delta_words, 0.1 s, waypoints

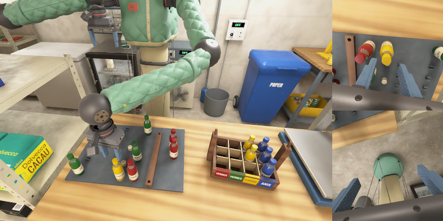R -312 245 856, 0 100 0, -98 0 18, 110. L -194 481 349, 0 100 0, -97 0 25, 42. Base. Camera 643, 0 62 78, 100 1 0

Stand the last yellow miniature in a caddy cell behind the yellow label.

R right 0 tipaway 0 L right 1 down 28 away 2 tipaway 0 B500499500
